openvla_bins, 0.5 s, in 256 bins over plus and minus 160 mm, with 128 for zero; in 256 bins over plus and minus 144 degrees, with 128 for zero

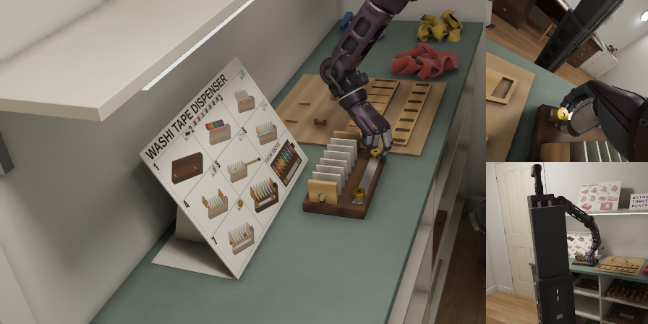R 298 -26 1362, 10 86 50, 65 33 -69, 21, tips 13 22 104, 20 55 105, 5 55 105, -8 34 48, -18 33 44. Base. Camera 785, -14 -84 -53

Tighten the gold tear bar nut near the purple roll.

128 129 127 123 97 108 103 128 124 128 128 133 128 128 134 128 128 128 132 128 128 132 128 128 128
